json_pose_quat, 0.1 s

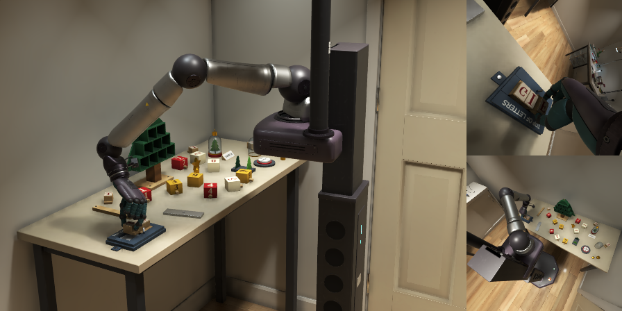R 447 379 49, 9 28 -95, -99 10 -6, 17, tips 15 25 124, 15 69 125, 7 45 63, -10 42 56, -22 42 51. Base. Camera -609 1922 863, 40 -86 -31, -91 -42 -1
{"arm": {"position": [0.447, 0.379, 0.049], "rotation": [0.131, -0.666, 0.731, 0.076], "gripper": 0.017, "thumb": [0.015, 0.025, 0.124], "index": [0.015, 0.069, 0.125], "middle": [0.007, 0.045, 0.063], "ring": [-0.010, 0.042, 0.056], "little": [-0.022, 0.042, 0.051]}, "base": [0.000, 0.000, 0.000]}

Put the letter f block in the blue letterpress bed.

{"arm": {"position": [0.447, 0.375, 0.046], "rotation": [0.130, -0.665, 0.731, 0.081], "gripper": 0.002, "thumb": [0.016, 0.040, 0.121], "index": [0.017, 0.053, 0.121], "middle": [0.007, 0.044, 0.064], "ring": [-0.011, 0.041, 0.057], "little": [-0.021, 0.041, 0.051]}}
